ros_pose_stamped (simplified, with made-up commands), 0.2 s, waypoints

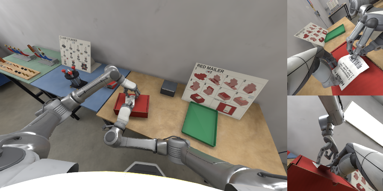R 503 141 112, 83 -18 -53, 49 -20 85, 0, tips 17 42 134, 26 52 135, 7 55 135, -11 47 60. L 589 145 96, 0 -1 -100, 0 100 -1, 39, tips 14 -24 134, 25 -78 135, 7 -79 135, -11 -43 71. Base. Head 6 50. Camera 130 10 671, 64 7 -77, 11 -99 0
right_pose: {position: {x: 0.5026, y: 0.1415, z: 0.1118}, orientation: {x: 0.704, y: 0.517, z: 0.321, w: 0.366}}
right_gripper: {position: 0.0000}
right_thumb: {thumb_x: 0.0171, thumb_y: 0.0417, thumb_z: 0.1340}
right_index: {index_x: 0.0258, index_y: 0.0521, index_z: 0.1350}
right_middle: {middle_x: 0.0070, middle_y: 0.0548, middle_z: 0.1347}
right_ring: {ring_x: -0.0110, ring_y: 0.0467, ring_z: 0.0602}
left_pose: {position: {x: 0.5892, y: 0.1445, z: 0.0961}, orientation: {x: 0.001, y: 1.000, z: -0.006, w: 0.002}}
left_gripper: {position: 0.0388}
left_thumb: {thumb_x: 0.0142, thumb_y: -0.0237, thumb_z: 0.1341}
left_index: {index_x: 0.0252, index_y: -0.0780, index_z: 0.1350}
left_middle: {middle_x: 0.0068, middle_y: -0.0794, middle_z: 0.1353}
left_ring: {ring_x: -0.0105, ring_y: -0.0434, ring_z: 0.0710}
base: {forward: 0.0000, left: 0.0000, turn_left: 0.000}
head: {pan: 0.106, tilt: 0.871}

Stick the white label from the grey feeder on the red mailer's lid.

right_pose: {position: {x: 0.5030, y: 0.1416, z: 0.1116}, orientation: {x: 0.704, y: 0.518, z: 0.321, w: 0.365}}
right_thumb: {thumb_x: 0.0161, thumb_y: 0.0377, thumb_z: 0.1340}
right_index: {index_x: 0.0268, index_y: 0.0611, index_z: 0.1370}
right_middle: {middle_x: 0.0070, middle_y: 0.0598, middle_z: 0.1347}
right_ring: {ring_x: -0.0110, ring_y: 0.0468, ring_z: 0.0602}
left_pose: {position: {x: 0.5896, y: 0.1450, z: 0.0909}, orientation: {x: 0.001, y: 1.000, z: -0.010, w: 0.001}}
left_gripper: {position: 0.0426}
left_thumb: {thumb_x: 0.0133, thumb_y: -0.0195, thumb_z: 0.1349}
left_index: {index_x: 0.0252, index_y: -0.0781, index_z: 0.1350}
left_middle: {middle_x: 0.0068, middle_y: -0.0784, middle_z: 0.1353}
left_ring: {ring_x: -0.0106, ring_y: -0.0434, ring_z: 0.0718}
